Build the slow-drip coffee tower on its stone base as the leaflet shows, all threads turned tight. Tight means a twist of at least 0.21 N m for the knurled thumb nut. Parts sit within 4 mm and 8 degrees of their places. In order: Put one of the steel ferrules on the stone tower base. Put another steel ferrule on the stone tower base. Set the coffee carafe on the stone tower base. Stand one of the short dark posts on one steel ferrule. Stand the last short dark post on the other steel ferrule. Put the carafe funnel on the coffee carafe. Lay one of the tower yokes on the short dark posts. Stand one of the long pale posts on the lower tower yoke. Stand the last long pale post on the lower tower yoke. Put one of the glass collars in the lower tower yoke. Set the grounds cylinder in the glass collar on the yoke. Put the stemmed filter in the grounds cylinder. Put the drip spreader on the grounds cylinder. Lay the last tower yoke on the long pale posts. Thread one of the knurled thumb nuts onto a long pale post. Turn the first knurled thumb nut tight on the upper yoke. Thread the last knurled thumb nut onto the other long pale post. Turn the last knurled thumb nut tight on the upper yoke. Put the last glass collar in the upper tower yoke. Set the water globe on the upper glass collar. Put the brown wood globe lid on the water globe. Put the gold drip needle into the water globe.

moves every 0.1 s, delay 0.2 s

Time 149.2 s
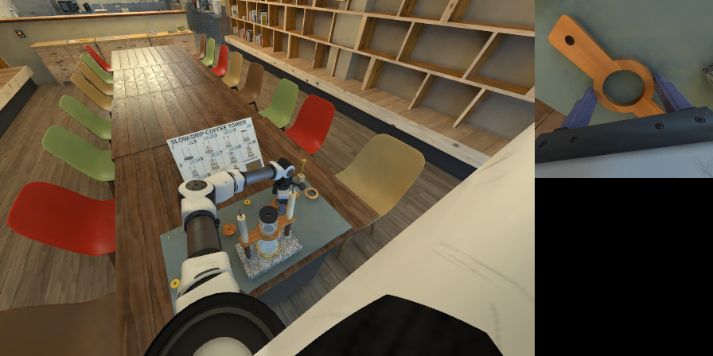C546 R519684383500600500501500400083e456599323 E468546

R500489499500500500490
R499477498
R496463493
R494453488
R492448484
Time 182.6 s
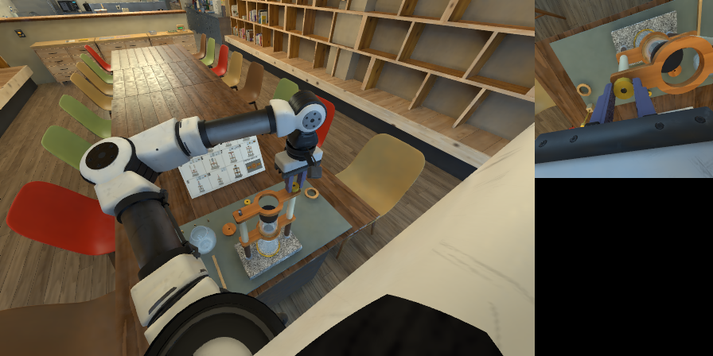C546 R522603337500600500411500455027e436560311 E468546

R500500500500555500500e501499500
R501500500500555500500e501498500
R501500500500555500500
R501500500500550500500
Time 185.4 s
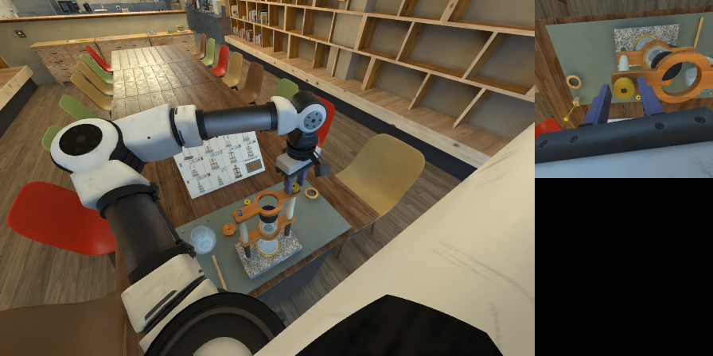C546 R522603337500600500429500429039e436548307 E468546

R500500500500445500500e499500500
R500500500500445500500
R500500500501446500500e499502500
R500500500501445500500e499500499
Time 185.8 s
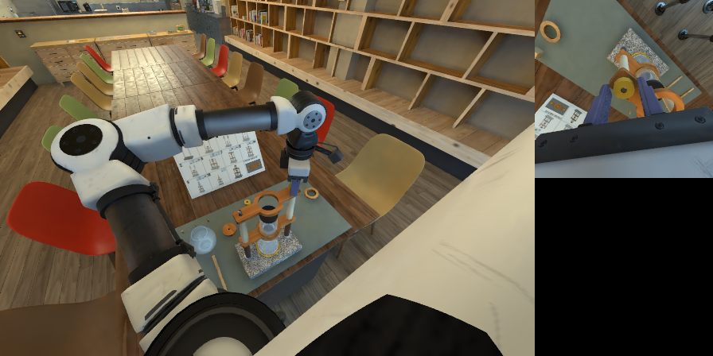C546 R522603337500600500499500400039e436549307 E468546

R500500500500445500500e499507502
R499500500500445500500e500499499
R500500500500445500500e499501500
R500500500500445500500e500499500
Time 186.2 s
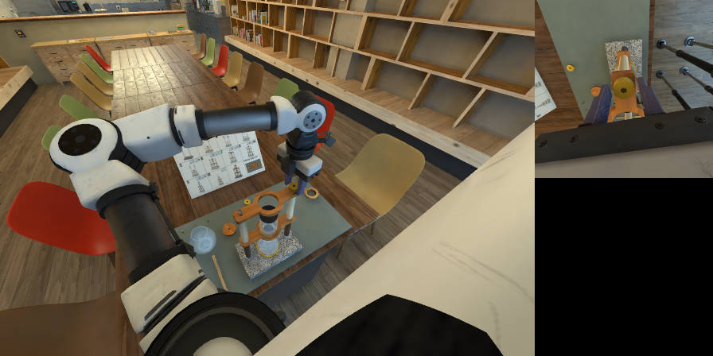C546 R522603337500600500569500428039e436548307 E468546

R500500500500445500500e500497499
R500500500500445500500e500500500
R500500500500445500500e500500500
R500500500500445500500e500505502
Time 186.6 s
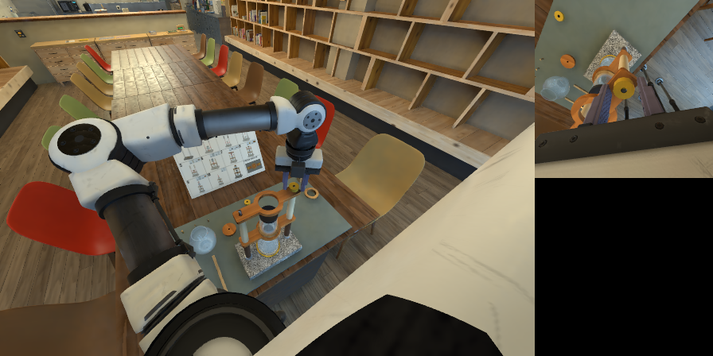C546 R522603337500600500600500497039e436548306 E468546

R500500500500445500500
R500500500500447500500e500502501
R500500500500455501500e500503502
R500500500500466500500
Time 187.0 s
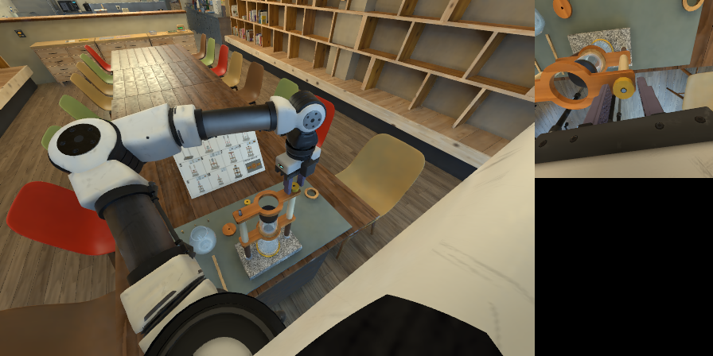C546 R522603337501600500574500568039e436548306 E468546

R500500500500481500500
hold
hold
R500500500500500500480
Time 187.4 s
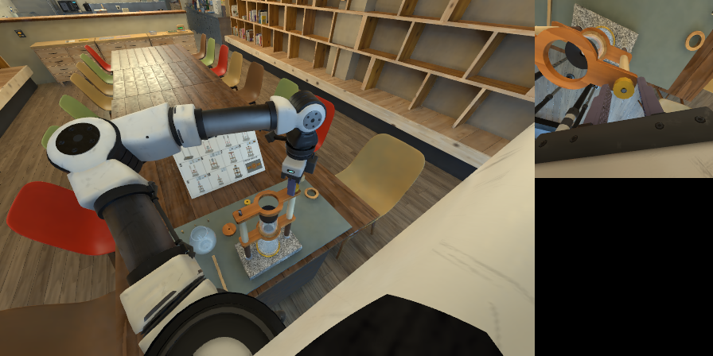C546 R522603337500600500540500591039e436548306 E468546

hold
R500500500
hold
hold
hold
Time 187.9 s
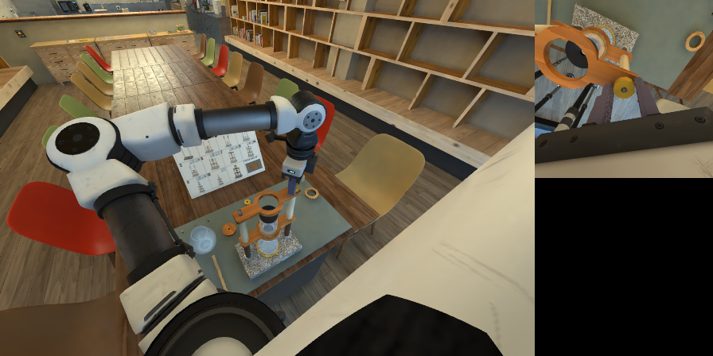C546 R522603337500600500540500592028e436548306 E468546

R500500500500503500500
R500500500500514500500
R500500500500527500500
R500500500500541500500
R500500500500550500500e500521508
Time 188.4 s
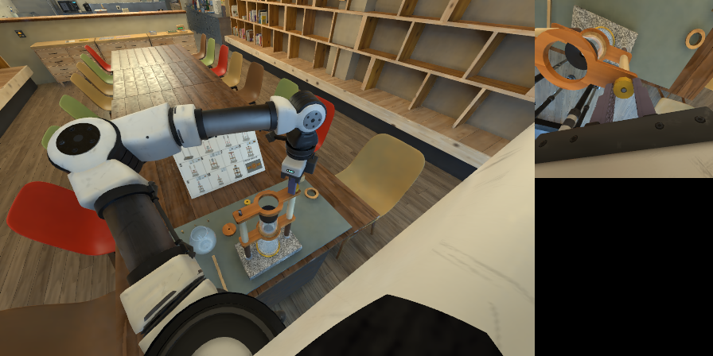C546 R522603337500600500547500588027e436548307 E468546

R500500500500554500500
R500500500500555500500
R501500500500555500500
R500500500500555500500e501504502
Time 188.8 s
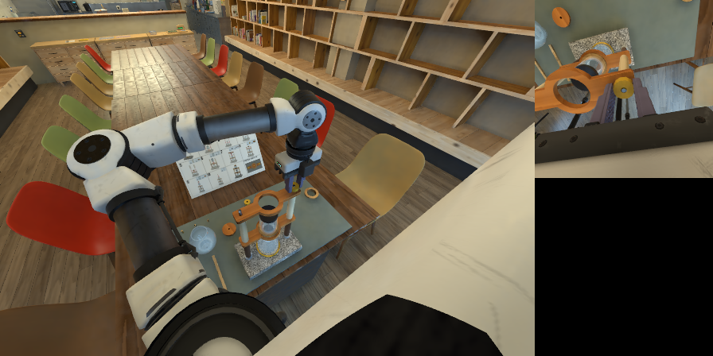C546 R522603337500600500591500542027e436555309 E468546

R500500500500555500500
R500500500500555500500e501505502
R500500500500555500500e501498500
R501500500500555500500
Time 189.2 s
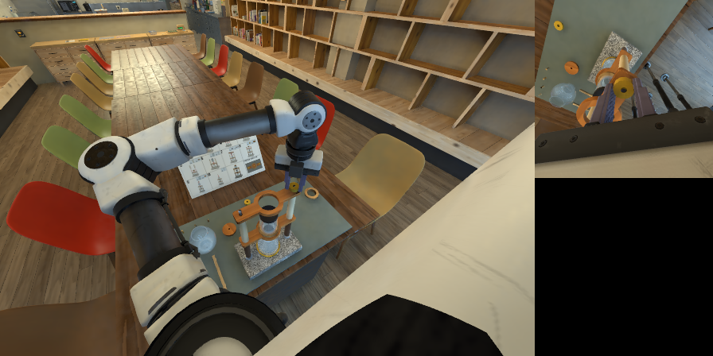C546 R522603337500600500594500466027e436559311 E468546

R501500500500554500500e501498500
R501500500500555500500e501499500
R501500500500555500500
R500500500500555500500e501499500
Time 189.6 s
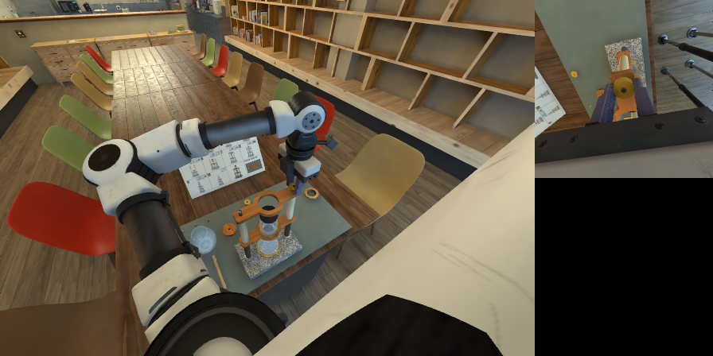C546 R522603337500600500544500410027e436560311 E468546

R501500500500555500500e500496499
R501500500500555500500
R501500500500555500500e501498500
R501500500500555500500
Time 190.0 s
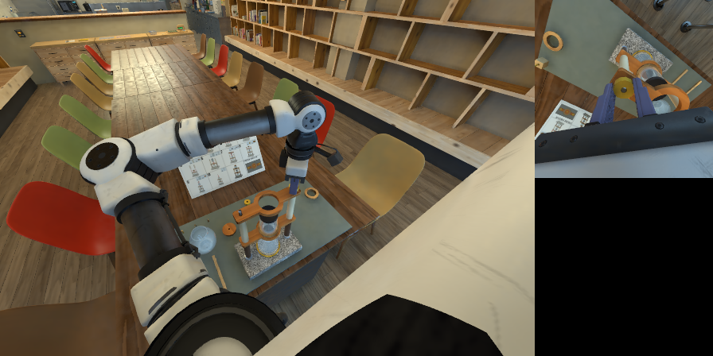C546 R522603337500600500469500405027e436559311 E468546

R501500500500555500500e500496499
R500500500500555500500e501499500
R501500500500555500500
R500500500500555500500e501499500
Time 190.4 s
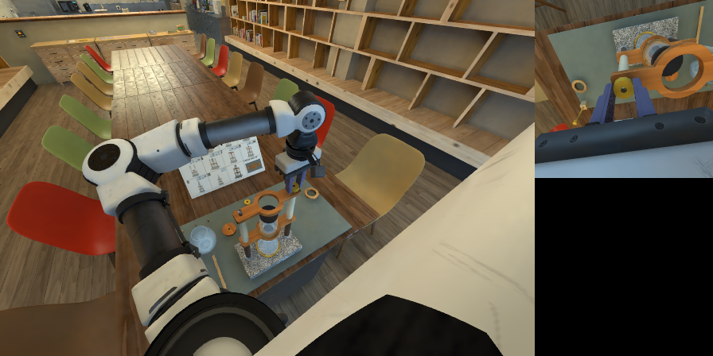C546 R522603337500600500411500454027e436560311 E468546

R501500500500555500500e501497500
R501500500500555500500
R501500500500555500500
R501500500500553500500
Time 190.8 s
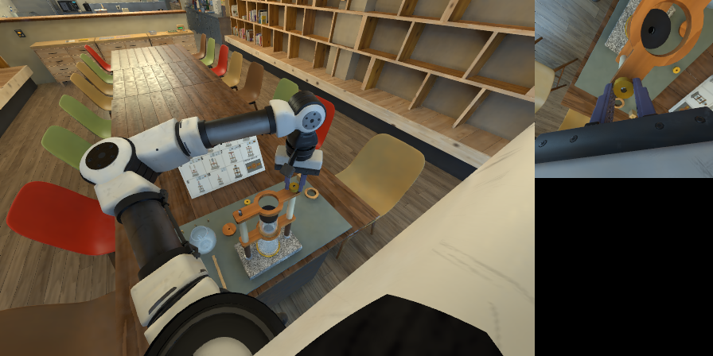C546 R522603337500600500404500529027e436560311 E468546

R501500500500545500500
R501500500500534500500
R501500500500519500500
R501500500500508500500
